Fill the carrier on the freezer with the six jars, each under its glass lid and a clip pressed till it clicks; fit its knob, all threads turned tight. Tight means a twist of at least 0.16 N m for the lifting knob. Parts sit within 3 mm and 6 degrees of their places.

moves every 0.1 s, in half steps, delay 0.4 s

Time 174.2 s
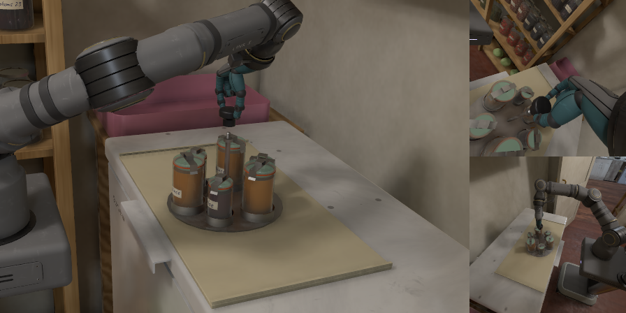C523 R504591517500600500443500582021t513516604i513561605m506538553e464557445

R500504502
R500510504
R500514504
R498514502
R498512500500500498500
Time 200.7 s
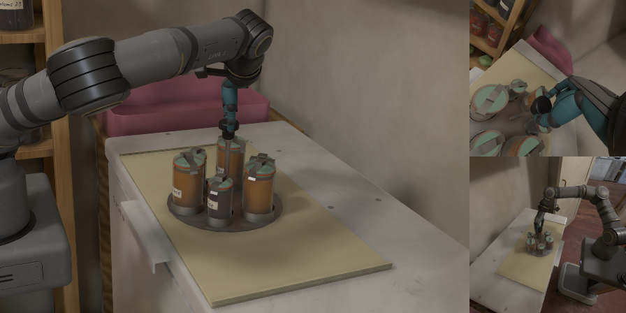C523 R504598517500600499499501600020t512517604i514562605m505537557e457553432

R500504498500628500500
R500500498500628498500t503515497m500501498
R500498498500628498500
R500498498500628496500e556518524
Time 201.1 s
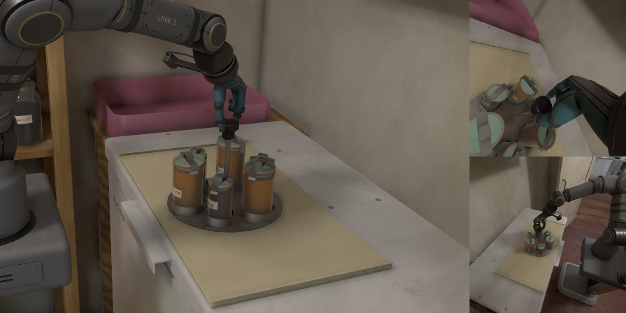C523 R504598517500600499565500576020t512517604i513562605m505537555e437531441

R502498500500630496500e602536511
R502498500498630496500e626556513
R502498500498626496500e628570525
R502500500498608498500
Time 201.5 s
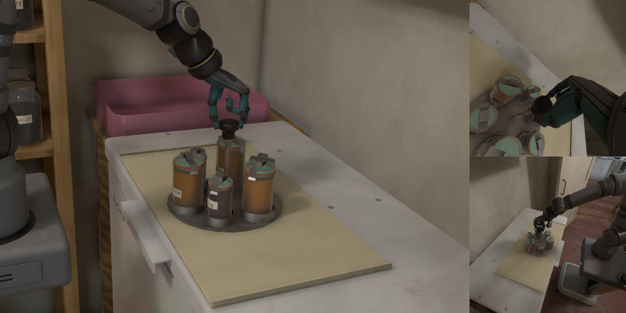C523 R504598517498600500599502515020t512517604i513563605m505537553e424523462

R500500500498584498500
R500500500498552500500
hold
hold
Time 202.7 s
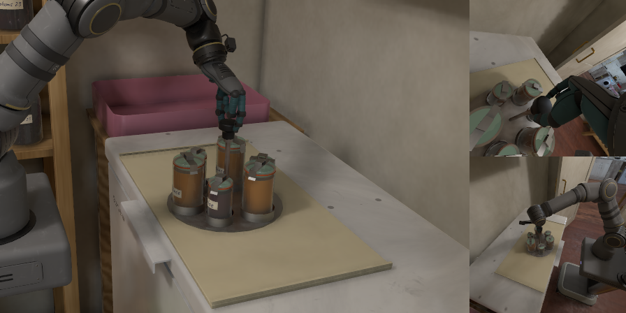C523 R504598517500600500557500418021t513516605i513562605m505538552e450537469

R500500498500436500500t500493500i500506500m500499504
R500498498500406500500t500495500m500500505
R500498498500384500500m500500506
R500498498500376500500i500501500m500500505e445472414
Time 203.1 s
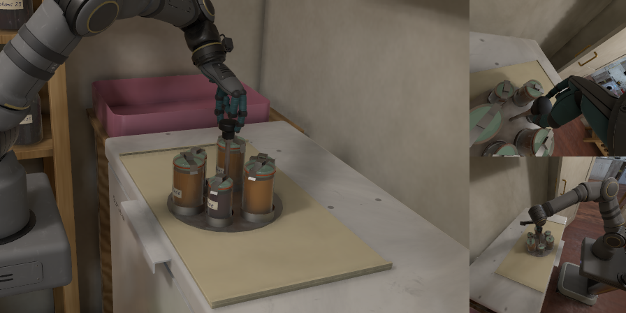C523 R504598517500600500563500422025t512514605i513564605m505538552e450536468

R500500498500374500500m500500504
R500500498500374500500m500499504e495522388
R500498500502374500500
R502496500502374500500
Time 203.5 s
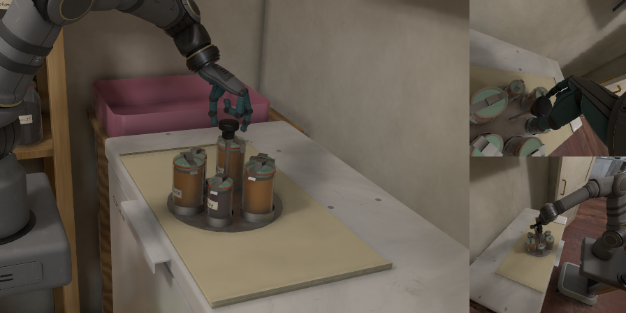C523 R504598517500600500593500464032t512509605i513570605m505537558e443531460

R504496498502374500500t500501500e569616382
R504498498502372500500
R504500498502372500500
R502500500502372500500e576624478
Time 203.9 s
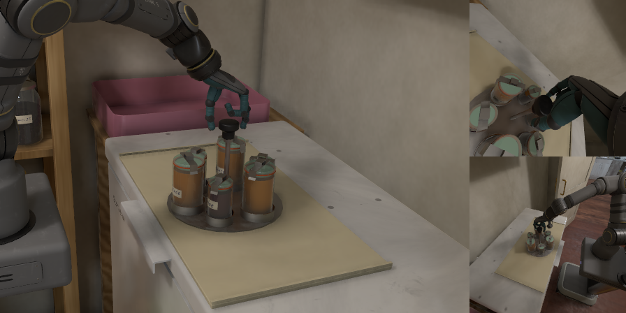C523 R504598517499600499594501535032t512508605i513570605m505536562e440532443

R502502500500372500500e566584518
R500502500500372500500e556546548
R500502500500372500500e554522572
R500500502502376500500e549510588
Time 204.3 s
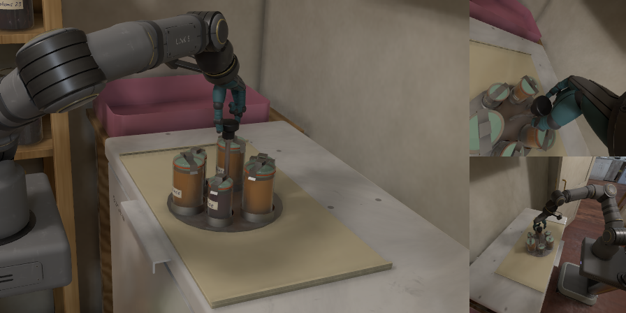C523 R504598517500600499548500588031t512509605i513570605m505536562e452551427

R500498502502394500500
R500498502500418500500
R500498500500450500500
hold
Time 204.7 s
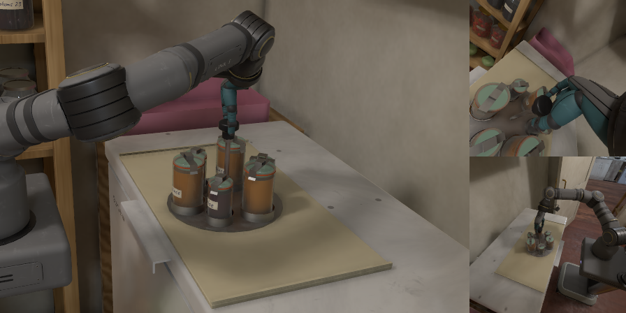C523 R504598517500600499477501597031t512509605i513570605m505536562e462563432

hold
R500500498498498500500
hold
hold
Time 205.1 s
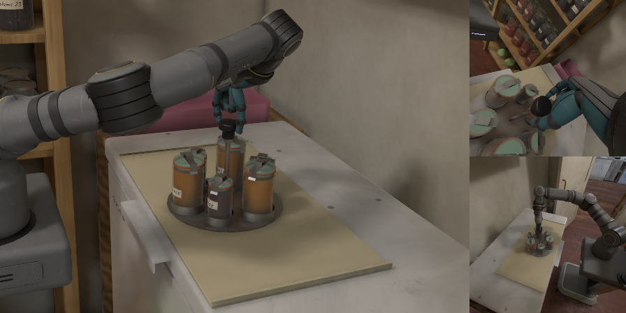C523 R504598517500600501437500578031t512509605i513570605m505536562e468565444

hold
R500498500500502500500t500505500i500495500
R500498500500504500500t500510500i500489500
R500498500500506500500t500511500i500488500
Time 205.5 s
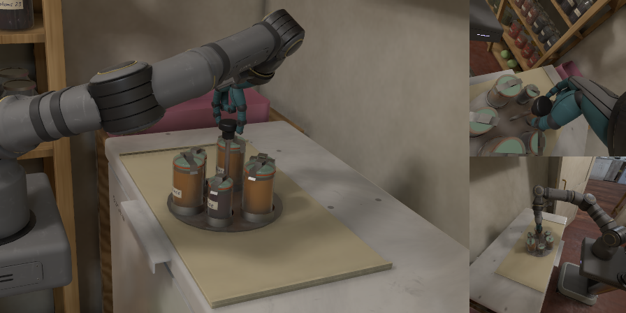C523 R504598517500600500435500576031t512509605i513570605m505536562e468565445

R502498500500510500500i500495500
R502500500500520500500t501502499i501496499m500500499
R502500500500534500500t501508498i501491498m500500498
R500500500500566500500t502512497i502485497m500500497
R500500498500594500500i501486497m500500497
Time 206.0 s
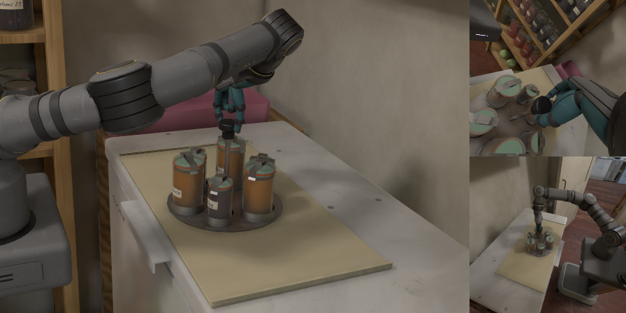C523 R504598517500600500437500578022t512515605i512563606m505536562e468565445

R500498498502616498500t501515497i501484496m500500497
R500498498502624498500m500500497
R500500498502628500500
R500500498502628500500m500500497
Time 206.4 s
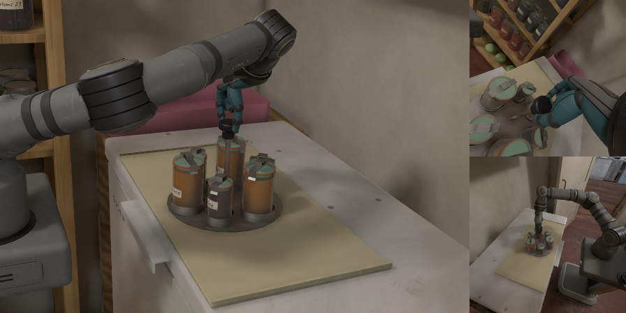C523 R504598517500600499457501591021t513516604i513562605m505536560e466563441

R500500498502628500500
R500500498502628500500
R500502498500628500500t502515497m500500498
R500502498500628500500
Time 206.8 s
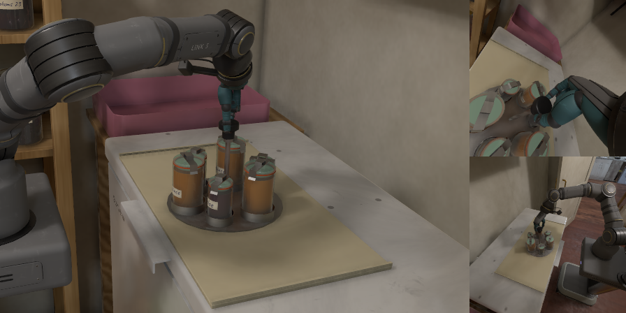C523 R504598517500600499526501597020t512516604i512562605m505536557e453549431

R500500498500628498500
R500498498500628496500
R502498498500628496500m500501499e552518532
R502498498498630496500e600538513
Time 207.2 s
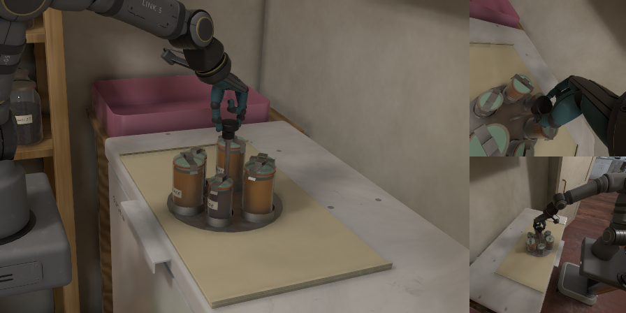C523 R504598517499600500583501555020t512517604i512562605m505536554e433527446

R502498498498630496500e626558515
R502498498498626498500e630572525
R502498498498608498500
R500500498498584500500
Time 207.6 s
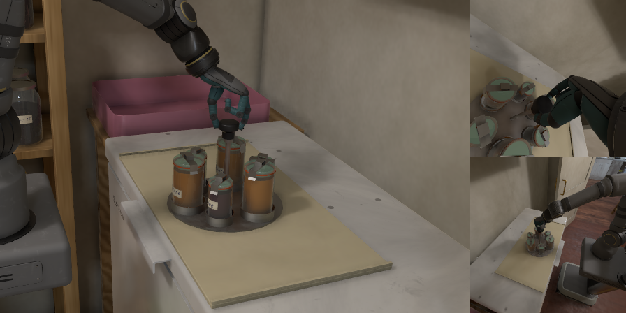C523 R504598517499600501599501487020t512517604i512563605m505537553e427524462

R500500498498552500500
R500500500498526500500
hold
hold
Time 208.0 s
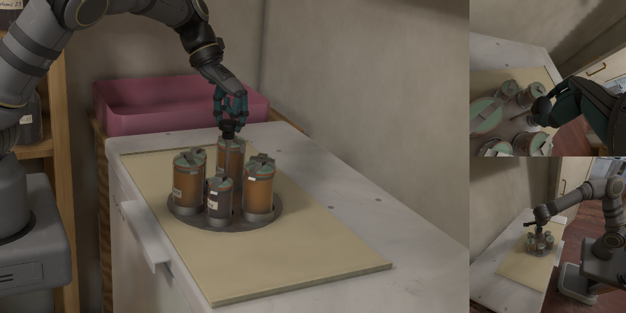C523 R504598517500600501569501428021t512516604i512562605m505537553e447533465

hold
R500498498500498500500t502512498i502489498
R500498498500496500500t501504500i501496500
R500498498500494500500t500499500i500501500
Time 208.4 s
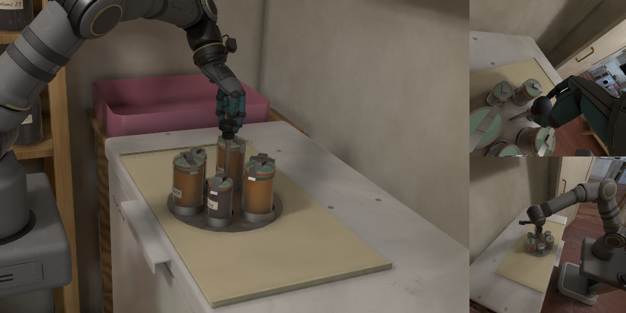C523 R504598517500600500556500417021t512516604i512562605m505537553e451537469

R500500500500490500500t500499500
R500500500500480500500t499498500i499502500
R500500500500466500500t500498500i500502500
R500500498500436500500t500494500i500505500m500500501
R502498498500406500500i500506500m500499505
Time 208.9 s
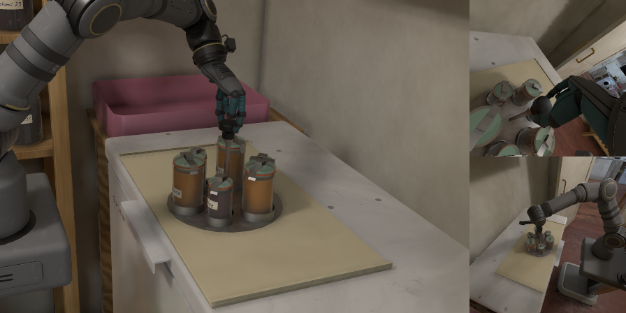C523 R504598517500600500557500418022t512515605i513563605m505537553e450537469

R500498498500384500500i500504500m500499506e445464418
R500500498500376500500m500499506
R500500498500374500500t501500500m500500505
R500500498500372500500e493522388
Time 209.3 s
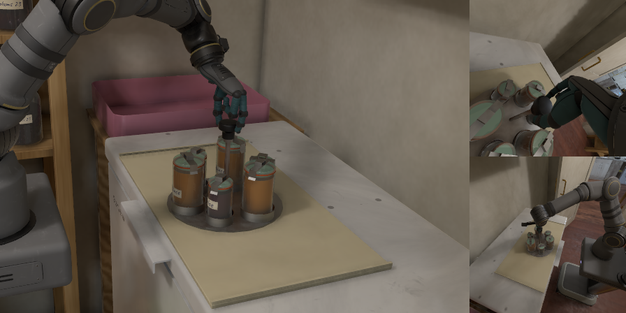C523 R504598518500600500571500429027t512513605i512566605m505537553e448534466

R500498500502372500500
R502496498502372500500
R504496498502374500500m500500501e567616384
R504498498502374500500
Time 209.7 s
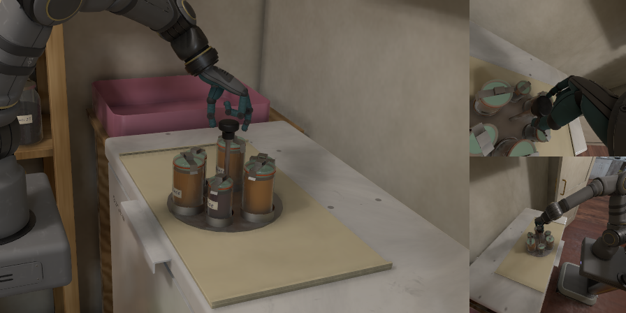C523 R504599517500600500599500489032t512509605i512570605m505536560e440530452

R504500500502374500500
R502502500502372502500e572618482
R502502500500372502500e560576518
R500502500500370500500e554540550
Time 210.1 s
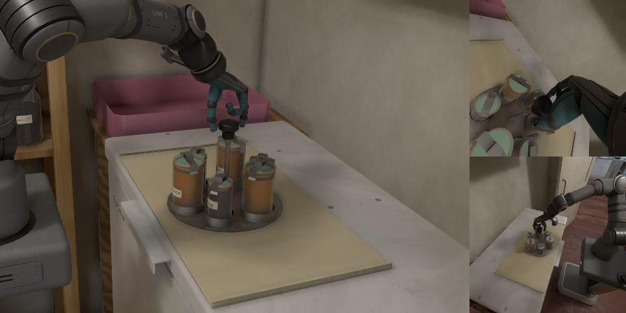C523 R504598517500600499581501558032t513509605i512570605m505536562e445540433

R500500502500372500500e554522572
R500498502502374500500e551516588
R500498502502392500500
R500498500502416500500e532508576
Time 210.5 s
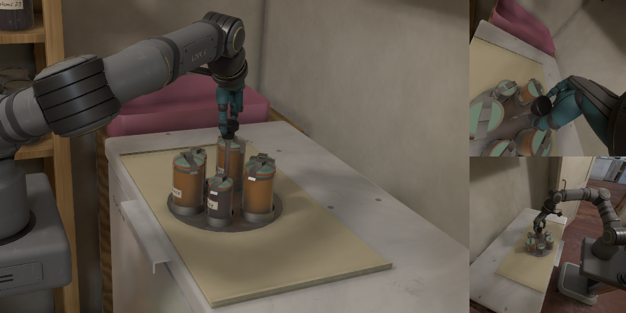C523 R504598517500600499523501597031t513509605i512570605m505536562e457560427

R500500500500450500500
hold
hold
hold
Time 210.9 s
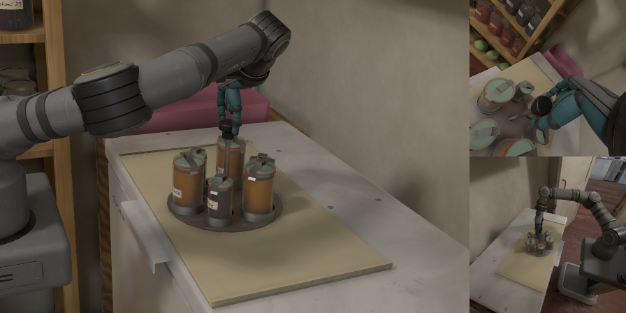C523 R504598517500600500454500589031t513509605i512570605m505536562e466564439

hold
Rt500505500i501495500
R500498500500504500500t500511500i501489500
R500498500500506500500t500512500i500488500
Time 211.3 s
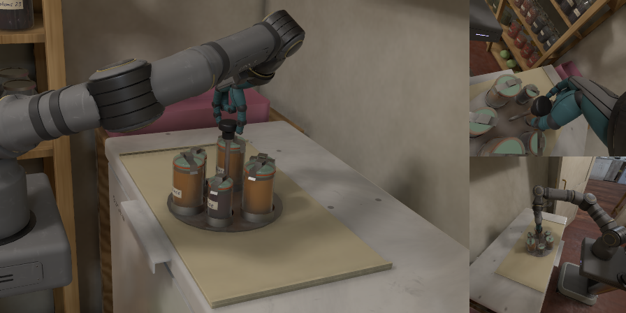C523 R504598517500600500436500577031t513509605i512570605m505536562e468564445

R500498498500510500500t500508500i500492500
R500500498500520500500t500503499i500496499m500500499
R500500498500534500500t501509498i502490498m500500497
R502500500500566498500t502513497i502486497
R502498498500594498500m500500497
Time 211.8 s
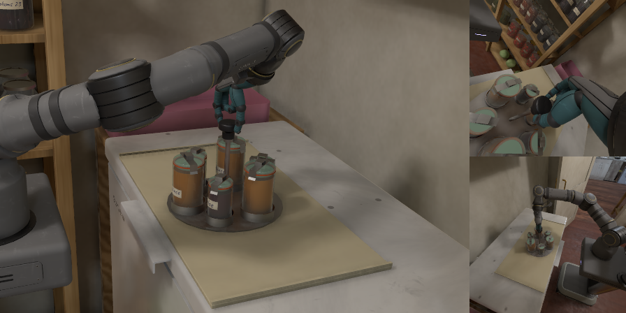C523 R504598517500600500437500578022t513515605i513563606m505536562e468564445

R500498498500616500500t502516497i501484496m500500497
R500500498502626500500
R500500498502628500500m500500497
R500500498502628500500
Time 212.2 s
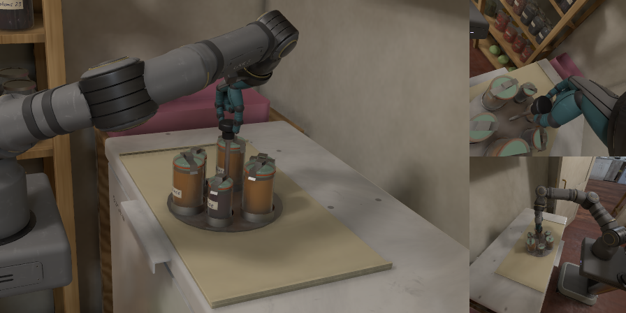C523 R504598517500600500451500587021t512516605i513563605m505536560e465562440

R500500500502628500500
R500500500502628500500m500500498
R500504500500628500500
R500502498500628500500
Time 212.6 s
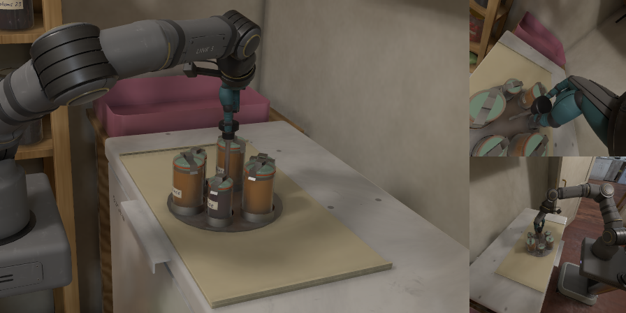C523 R504598517500600499517501599020t512517605i513562605m505536557e452548431

R500500498500630498500t503515497m500501498
R500498498500630496500
R502498498500630496500e560518524
R502498498500630496500e604538511
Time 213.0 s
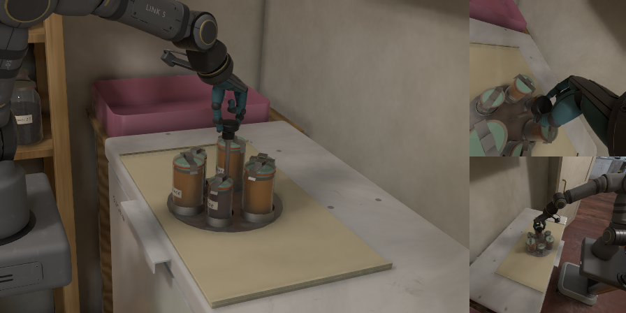C523 R504599517499600500578501562020t512517605i513562605m505536555e432527448

R502498500498630496500e630560513
R502498500498626498500e628572527
R502500500498608498500
R500500498498584498500
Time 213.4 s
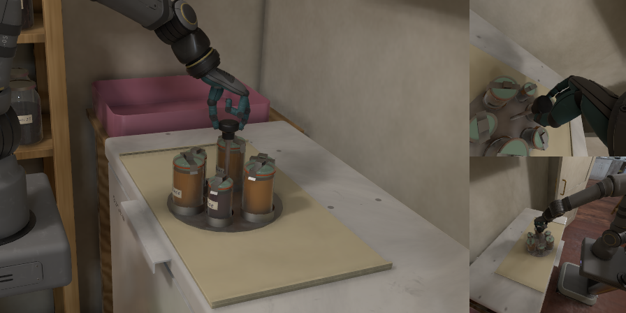C523 R504599517498600500600502495020t512517605i513563605m505537553e427524463

R500500498498552500500
R500500498498526500500
hold
hold
